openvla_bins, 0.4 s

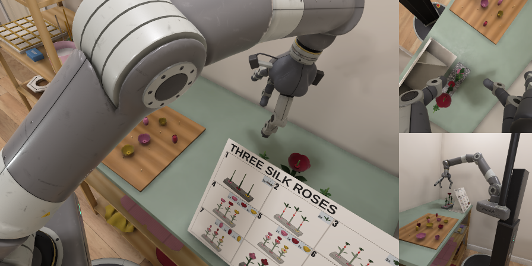R 170 -49 704, -24 62 74, 9 -75 66, 82, tips 0 -54 176, 30 123 157, 0 51 178, -30 123 159. Camera 764, 3 -67 -74

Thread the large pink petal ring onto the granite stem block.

68 103 164 128 128 128 137 128 128 128 128 128 128 128 128 128 128 129 127
